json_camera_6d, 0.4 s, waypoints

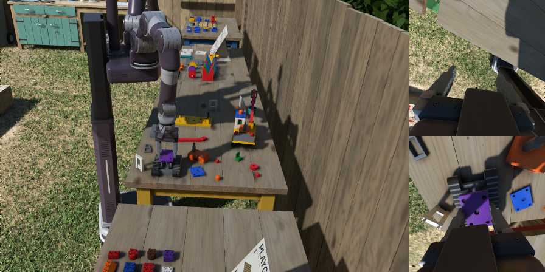R -162 79 1578, -4 88 46, 100 4 1, 57. L -314 -541 2330, -4 89 46, 26 45 -85, 94. Base. Camera 1677, 4 -89 -46
{"right": {"position": [-0.162, 0.079, 1.578], "rotation": [0.011, -0.464, 0.886, 0.999, 0.045, 0.011], "gripper": 0.057}, "left": {"position": [-0.314, -0.541, 2.330], "rotation": [0.964, -0.086, 0.250, 0.262, 0.453, -0.852], "gripper": 0.094}, "base": [0.000, 0.000, 0.000]}

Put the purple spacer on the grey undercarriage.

{"right": {"position": [-0.162, 0.086, 1.582], "rotation": [0.012, -0.463, 0.886, 0.999, 0.043, 0.010], "gripper": 0.047}, "left": {"position": [-0.313, -0.541, 2.331], "rotation": [0.964, -0.087, 0.250, 0.262, 0.453, -0.852], "gripper": 0.094}, "base": [0.000, 0.000, 0.000]}
